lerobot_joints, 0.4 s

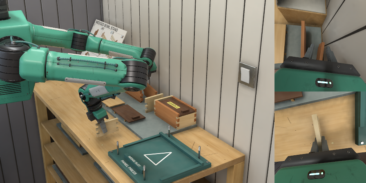R joints 82 17 -121 118 -132 68 105, 423 -21 48, 26 6 -96, 18 -98 -1, 11. L joints 70 25 -83 58 -139 96 127, 760 339 120, 10 61 -79, 99 -1 12, 43. Torso joints 772. Base. Camera 46 -1525 861, 31 87 -38, 94 -35 -2
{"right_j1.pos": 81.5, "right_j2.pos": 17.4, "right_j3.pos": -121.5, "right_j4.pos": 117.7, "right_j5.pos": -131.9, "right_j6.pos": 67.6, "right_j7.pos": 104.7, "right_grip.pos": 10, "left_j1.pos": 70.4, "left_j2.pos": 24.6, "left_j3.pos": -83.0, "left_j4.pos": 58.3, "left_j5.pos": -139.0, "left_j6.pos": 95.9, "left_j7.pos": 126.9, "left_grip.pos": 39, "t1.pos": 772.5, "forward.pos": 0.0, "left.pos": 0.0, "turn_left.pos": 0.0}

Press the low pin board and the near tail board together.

{"right_j1.pos": 80.9, "right_j2.pos": 17.3, "right_j3.pos": -121.7, "right_j4.pos": 116.9, "right_j5.pos": -132.5, "right_j6.pos": 67.1, "right_j7.pos": 104.3, "right_grip.pos": 0, "left_j1.pos": 70.4, "left_j2.pos": 24.6, "left_j3.pos": -83.0, "left_j4.pos": 58.3, "left_j5.pos": -139.0, "left_j6.pos": 95.9, "left_j7.pos": 126.9, "left_grip.pos": 39, "t1.pos": 772.5, "forward.pos": 0.1, "left.pos": -0.1, "turn_left.pos": 0.0}
